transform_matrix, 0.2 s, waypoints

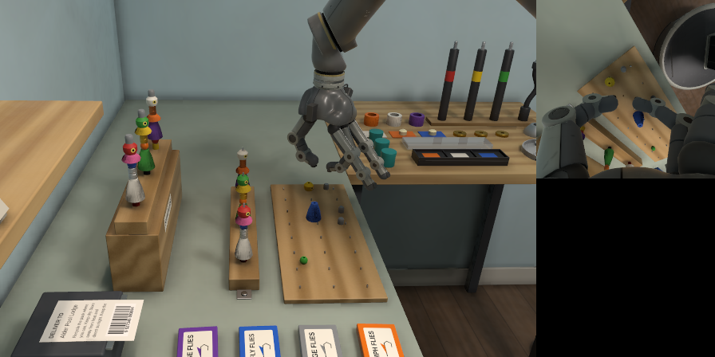R 547 -141 68, 0 1 -100, -95 32 1, 21, tips 0 -24 158, 30 124 157, 0 21 160, -30 125 157. Camera 370 827 538, 26 -85 -45, -95 -30 2
matrix: -0.322 -0.947 -0.004 0.547 -0.947 0.322 0.008 -0.141 -0.006 0.006 -1.000 0.068; gripper: 0.021; thumb: 0.000 -0.024 0.158; index: 0.030 0.124 0.157; middle: 0.000 0.021 0.160; ring: -0.030 0.125 0.157

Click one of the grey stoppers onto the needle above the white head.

matrix: -0.328 -0.945 -0.001 0.542 -0.945 0.328 0.002 -0.169 -0.002 0.002 -1.000 0.055; index: 0.030 0.124 0.158; middle: 0.000 0.020 0.160; ring: -0.030 0.125 0.158
